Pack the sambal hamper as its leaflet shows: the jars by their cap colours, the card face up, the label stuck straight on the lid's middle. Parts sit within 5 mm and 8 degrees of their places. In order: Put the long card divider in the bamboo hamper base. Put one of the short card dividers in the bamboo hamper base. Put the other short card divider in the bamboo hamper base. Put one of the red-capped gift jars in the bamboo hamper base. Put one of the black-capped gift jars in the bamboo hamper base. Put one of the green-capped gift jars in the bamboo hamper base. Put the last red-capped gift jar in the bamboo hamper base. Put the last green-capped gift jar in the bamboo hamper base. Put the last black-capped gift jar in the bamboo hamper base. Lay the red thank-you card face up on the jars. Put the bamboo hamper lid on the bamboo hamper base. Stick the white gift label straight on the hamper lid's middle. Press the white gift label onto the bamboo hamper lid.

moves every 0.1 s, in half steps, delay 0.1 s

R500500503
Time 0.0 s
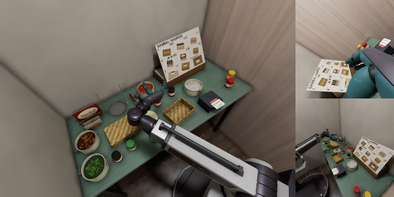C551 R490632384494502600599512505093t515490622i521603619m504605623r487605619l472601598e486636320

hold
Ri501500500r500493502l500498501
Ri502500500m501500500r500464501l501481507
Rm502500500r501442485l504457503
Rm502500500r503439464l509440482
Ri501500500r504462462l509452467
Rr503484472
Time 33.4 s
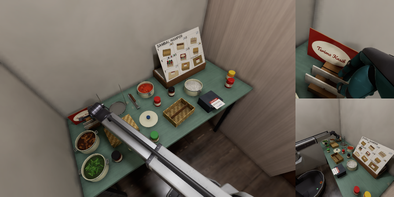C551 R379691373474596492451494587010t514535622i524560622m506560623r491531579l482532570e429647340

R500550497
R501542498
R502534501
R502526501
R502516501
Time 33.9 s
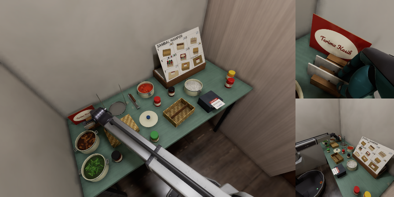C551 R379702372474596492451494587010t514535622i524560622m506560623r491531579l482532570e429656339

R500506500
hold
Rt501502500i500498500m500498500
Rt501505500i500495499m500495500
Ri500495499
Rt500505500i500495499m500495500
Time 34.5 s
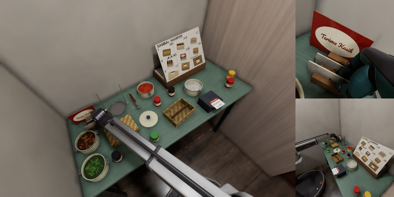C551 R379703372474596492451494587003t515538622i524557622m506556623r491531579l482532570e429657339

Rt500503500i500496499m500496500
Rt500505498i499498500m500498499r500500498l500500499
Rt501507497m500498498r500499496l501499497
Rt501509497i499497499m500496498l501499496
Rr500499496l502499496
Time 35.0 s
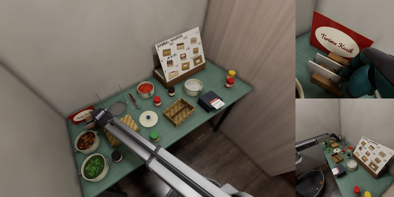C551 R379703372474596492451494587000t515540622i524555621m506555623r491531576l482531568e429657339

R502498501i499496499r500499496l501499496
R502486501
R500474503m499495498r500499496l501500498
R500466503
R502464501r500500496l500501498
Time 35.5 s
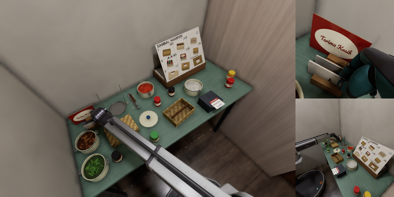C551 R379699372474596492451494587000t515540623i523554621m506554623r492529572l483530563e429653339

R502458501
R500456500
R499472502i500497499r500500497
hold
hold
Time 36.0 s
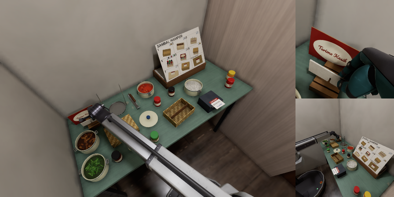C551 R379690372474596492451494587000t515540623i524554621m506554623r492529569l483531561e429646339

R502500501
R507498501500502500500
R528496500500510500500
R554492499500518500500
R581488501500528500500
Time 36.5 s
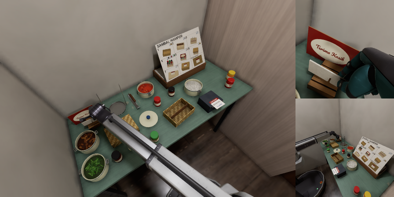C551 R384690372473596494456494590000t515540623i524554621m506554623r492529568l483531560e433645337

R600486503501534498500
R610486506501536498500
R613486508498538499500
R615486512498538499500
R612488513498538499500
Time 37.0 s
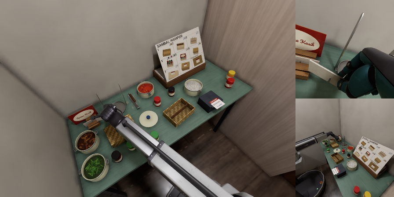C551 R409686373472596501484494598000t515540623i524554621m506554623r492529568l483531560e448643330

R612490513498538499500
R614492511498538499500
R614492511498536499500
R612492513498536499500
R612492513498538499500
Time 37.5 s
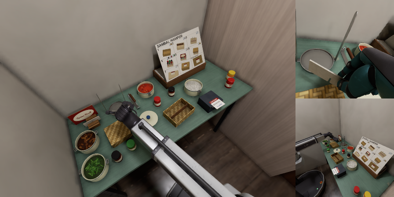C551 R441683375474596510519495598000t515540623i524554621m506554623r492529568l483531560e470640325

R615492512498540499500
R612492513498538499500
R612494513498538499500
R612494513498538499500
R615494512498540499500
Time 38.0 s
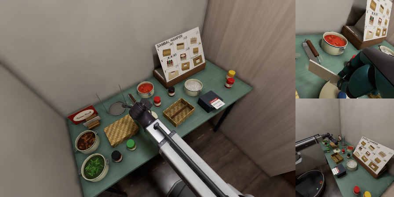C551 R467682378477596516548496588000t515540623i524554621m506554623r492529568l483531560e483639324

R614494514500540500500
R613496515500540500500
R612498517498540499500
R609502517497538498500
R600508518497536498500
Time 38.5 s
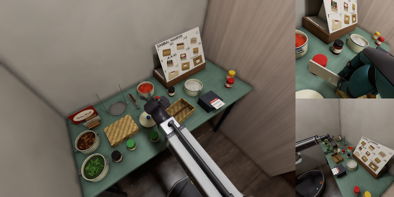C551 R500680381484596523577498564000t515540623i524554621m506554623r492529568l483531560e502638328

R586512520495532496500
R566514519495526496500
R548514517495520496500
R525510510
R509504505498504499500
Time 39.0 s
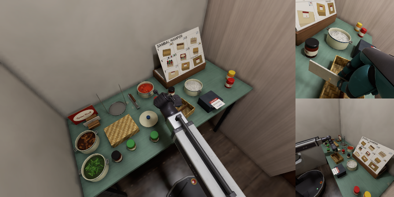C551 R516683385490597522588498547000t515540623i524554621m506554623r492529568l483531560e509640335

hold
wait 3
R496500502
hold
hold
hold
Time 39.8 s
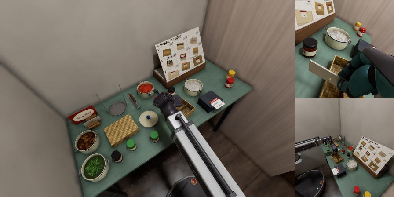C551 R516683385490597522588498547000t515540623i524554621m506554623r492529568l483531560e509640335

B495501500
B483503500
B470504500
B464505501
B468505501
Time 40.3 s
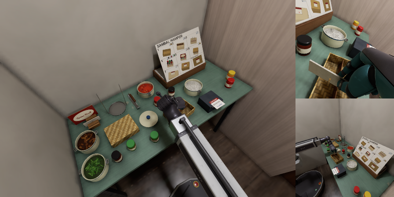C551 R522683376490597522588498547000t515540623i524554621m506554623r492529568l483531560e515640327

B482503500
hold
hold
hold
hold
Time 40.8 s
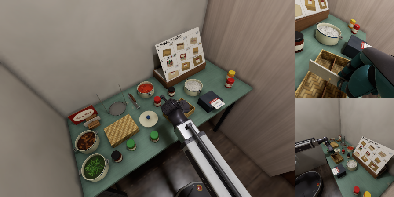C551 R524684373490597522588498547000t515540623i524554621m506554623r492529568l483531560e518640323

hold
hold
hold
R500516503
R502530504500500503500
R503532502
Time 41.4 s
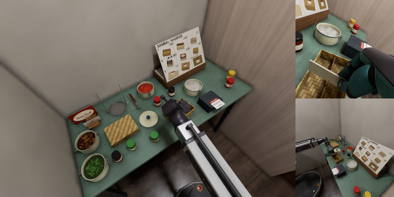C551 R525685373490597522588498547000t515540623i524554621m506554623r492529568l483531560e518642323

R502524501502498501500
R499518502
R499516502
R500512503500494500500
R503506502500486500500
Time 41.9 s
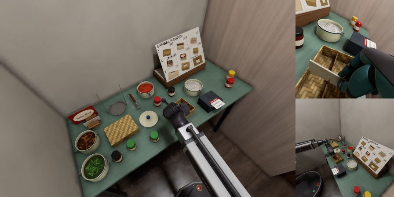C551 R525691373489597523588499548000t515540623i524554621m506554623r492529568l483531560e519646322

R505502504500482500500t501509496m500494497l501500501
R505502504500480500500
R502502504500482500500
R503504502500484500500
R500510503
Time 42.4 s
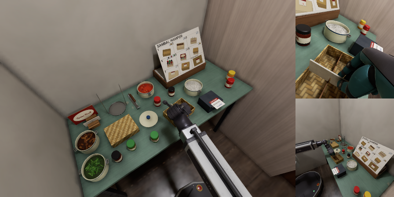C551 R526692374485597521579499561000t515540622i524554621m507553623r492529568l483531560e524647320

R499516502
R499520502
R500526500
R500530500
R499532502
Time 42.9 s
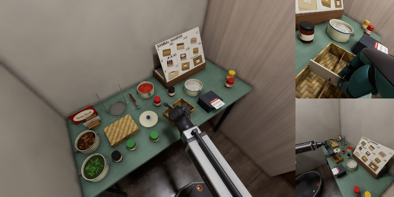C551 R526697374485597521577499563000t515540622i524554621m507553623r492529568l483531560e525651320

R499532502
R499530502
R499520502
hold
hold
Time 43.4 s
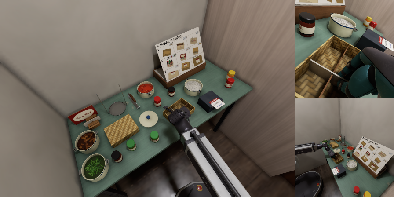C551 R526704374485597521577499563000t515540622i524554621m507553623r492529568l483531560e525656320

hold
Rt500504499i500499500m500498499r500500499
Rt500501500i500499500m500501500r500500501l500500501
Rt500499500i500501500r499500500l500500499
Rr500500499l500500499
Rt500499500i500502501m500501500r500500499l501500500
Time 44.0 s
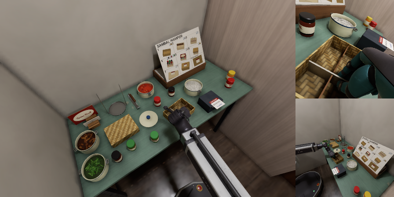C551 R526704374485597521577499563002t515538623i524555621m507555623r492529569l483531560e525656320

Rl500500501
Rt500495500i500505501m500505500r500500501
Rt500496500r500501503l500500505
Rt500498500r500501507l500501505
Rt500500499r499501507l500501505
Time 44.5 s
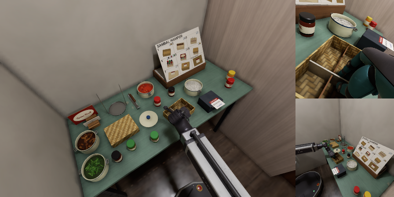C551 R526704374485597521577499563010t515534623i524560622m507559623r492530571l482531563e525656320

Rl500501506
Rr500501503l500501505
hold
hold
R500486500l500500502
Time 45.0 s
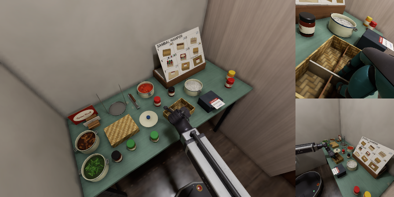C551 R526704374485597521577499563010t515535622i524560622m507560623r492531578l482532569e525656320

R499470502500498500500
R494454501500496500500l500500501
R485446503500490500500
R455448505499480502500
R423456508497470500500
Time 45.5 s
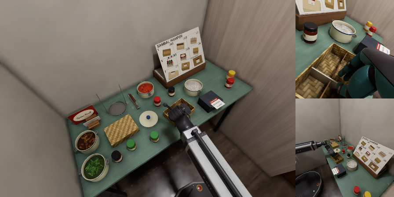C551 R524693374483597520574499567010t515535622i524560622m507560623r492531578l482532570e524649320

R399472509497466500500
R390488510499466502500
R387496510499466502500
R386500509499466502500
R386502509499468502500
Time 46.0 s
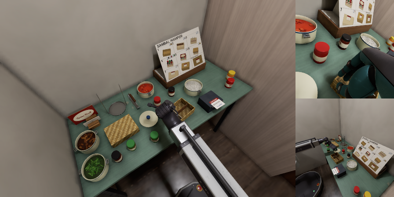C551 R497688376479597512551501586010t515535622i524560622m507560623r492531578l482532570e511643322

R386504509499470502500
R384504510499468502500
R384506510499468502500
R384506510499468504500
R387506510498470503500
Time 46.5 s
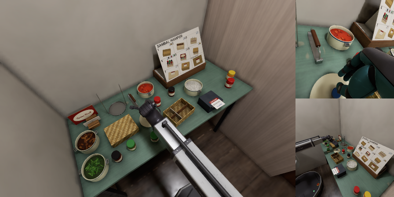C551 R464689379476597504523502597010t515535622i524560622m507560623r492531578l482532570e489643329

R396504509499472502500
R405504507499474502500
R428504507500480503500
R444504506500486503500
R471502505499492502500
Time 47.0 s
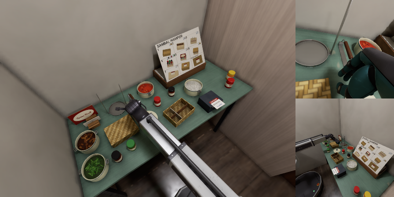C551 R444690380475597498504503600010t515535622i524560622m507560623r492531578l482532570e476643334

R490502503
hold
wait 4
R502500501
hold
hold
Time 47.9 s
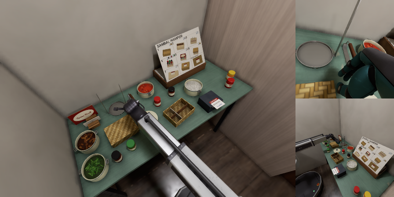C551 R442690380475597497501503600010t515535622i524560622m507560623r492531578l482532570e474643335

hold
B504499500
B516496500
B529493500
B537491500
B533492500
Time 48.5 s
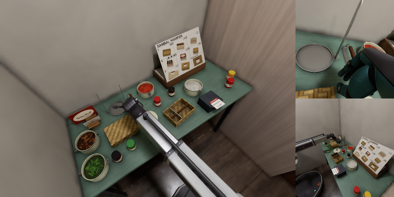C551 R437690388475597497501503600010t515535622i524560622m507560623r492531578l482532570e468644344

B520495500
hold
hold
hold
hold
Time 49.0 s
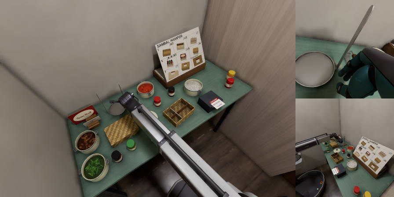C551 R433690394475597497501503600010t515535622i524560622m507560623r492531578l482532570e466643348

hold
hold
R496500499
R479496488503496500500
R456494478506492499500
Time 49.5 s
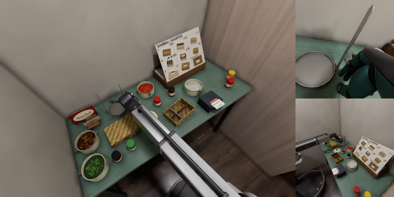C551 R433690394475597497501503600010t515535622i524560622m507560623r492531578l482532570e464643348

R435490466507488498500
R420488459510486497500
R412488453511484496500
R408488452511482496500
R405488455510482497500
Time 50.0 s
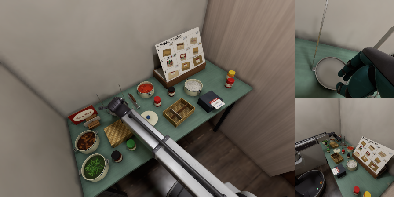C551 R416688385477597502491496599010t515535622i524560622m507560623r492531578l482532570e452643340

R404488460511482499500
R402490466510480497500
R401492473507476498500
R403498487502474501500
R410506500498472503500
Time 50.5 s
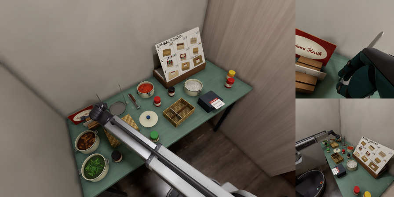C551 R388685375480598506471488595010t515535622i524560622m507560623r492531578l482532570e429642333

R434514516492472507500
R461520523488476508500
R483522522488482508500
R493522515489486507500
R500514510
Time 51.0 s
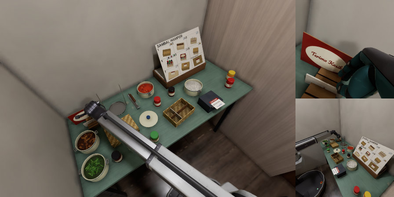C551 R375689378475597495452493588010t515535622i524560622m507560623r492531578l482532570e424645344

R503506505498498503500
hold
hold
R502520501
R502542501
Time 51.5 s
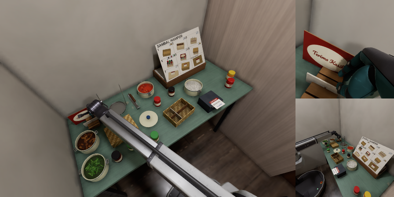C551 R375691379474596492451493587010t515535622i524560622m507560623r492531578l482532570e425647345

R500548500
R500540500
R502532501
R502526501
R502516501
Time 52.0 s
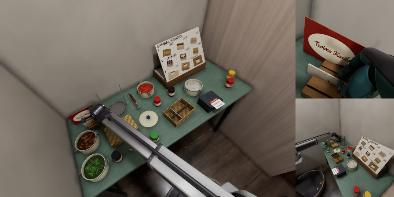C551 R375701379474596492451493587010t515535622i524560622m507560623r492531578l482532570e425655345

hold
hold
Rt500503500i500496499m499496500
Rt500504501i500495499m499494500
Rt500504500m500494500
Rt500505500i500496499m500494500
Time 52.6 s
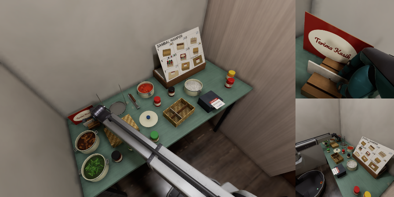C551 R375703379474596492451493587005t515537622i524557622m506557623r492531578l482532570e426657345

Rt500505500i500496499m500499500
Rt500502499i499499500m500498499
Rt500506497i499498499m500495497r500499497l501500498
Rr500499496l501499496
Rt500507498i499496499r500499496
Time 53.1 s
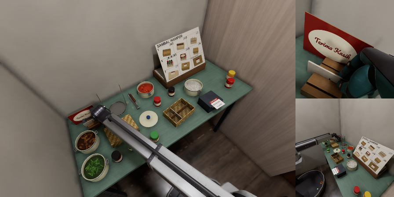C551 R375703379474596492451493587000t515539622i524554621m507554623r492531576l482532568e426657345

Rr500499496l501499496
Rt501507498r500499496l501499496
Rm499495498r500499496
Ri500498499r500499496l501500497
R500492500
R502480501
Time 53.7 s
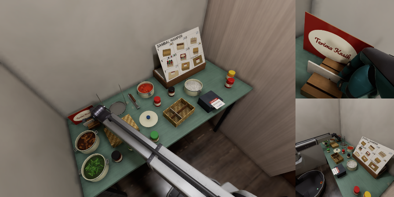C551 R375702379474596492451493587000t515539622i524554621m507553623r492529570l483531562e425656345

R502468501r500500497
R502464501
R500460500
R499456502
R500464503
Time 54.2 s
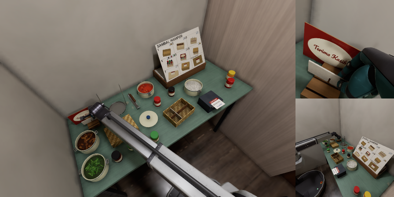C551 R375694378474596492451493587000t515539622i524554621m506553623r492529569l483531561e425648345

R502482501
hold
hold
hold
R516496490504508498500
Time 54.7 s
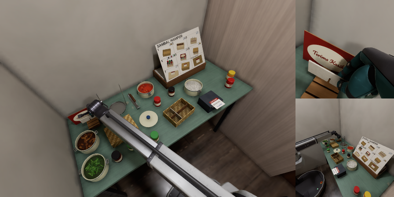C551 R375690379474596492451493587000t515539622i524554621m506553623r492529569l483531561e426646345

R534494476508518496500
R560492469510528497500
R582490473507534498500
R598488486504536498500
R605488499501534498500
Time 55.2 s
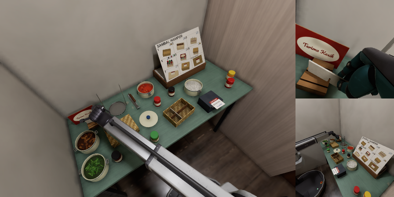C551 R389688373475597503470489595000t515539622i524554621m506553623r492529569l483531561e433645333

R612490510499534502500
R613490515496532502500
R615490520496532502500
R612490523496532502500
R612490523496532502500
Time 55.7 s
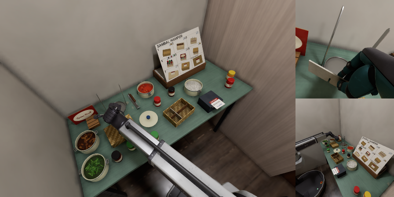C551 R420685376474596509501491600000t515539622i524554621m506553623r492529569l483531561e456643327

R612490523497532500500
R612492523497532500500
R612492523497532500500
R612492523497532500500
R612492523499532502500
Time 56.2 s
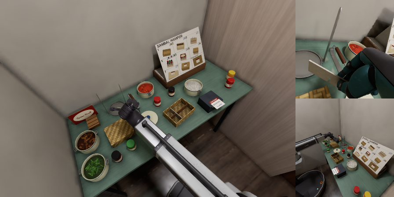C551 R449683380476596514529493596000t515539622i524554621m506553623r492529569l483531561e474640328

R609492523499532502500
R612492523499532502500
R611494524499532502500
R609494523499532502500
R612492523499534502500
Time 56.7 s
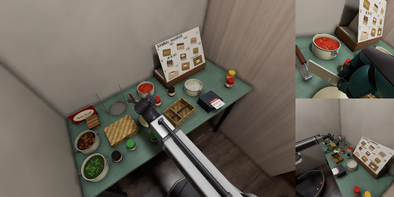C551 R478681386478595520554495584000t515539622i524554621m506553623r492529569l483531561e492639330

R611492521499534502500
R611496524499532502500
R609500523500532500500
R611502524498534499500
R608506522497532498500
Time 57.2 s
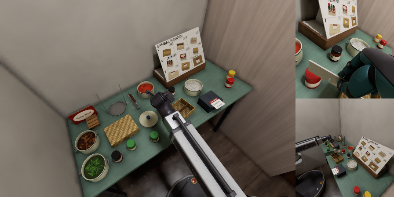C551 R507680391482595525576497565000t515539622i524554621m506553623r492529569l483531561e508638335

R599512523496530499500
R585514519495526496500
R567514515495520496500
R551510513497516498500
R529506508498510499500
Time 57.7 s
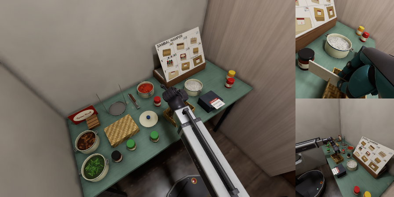C551 R527682394488596524587498550000t515539622i524554621m506553623r492529569l483531561e518639341

hold
Rt500508497m500497499
hold
hold
hold
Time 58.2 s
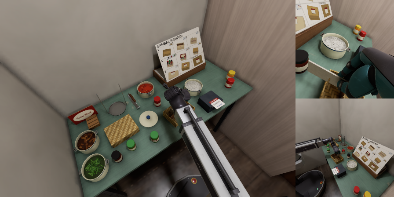C551 R529683395489596524588498547000t515539622i524554621m507554624r492529569l483531561e520639343

R496500502i499499500m499495498
hold
hold
hold
B496501500
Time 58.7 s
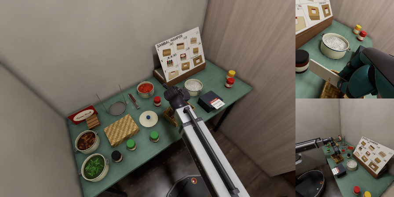C551 R529683395489596524588498547000t515539622i524554621m506553624r492529569l483531561e520639343

B484504500
B470507500
B463508500
B468507500
B482504500
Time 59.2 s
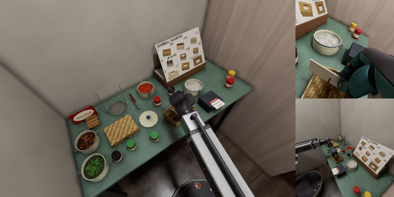C551 R536682384489596524588498547000t515539622i524554621m506553624r492529569l483531561e525639334

hold
R494506508
hold
hold
hold
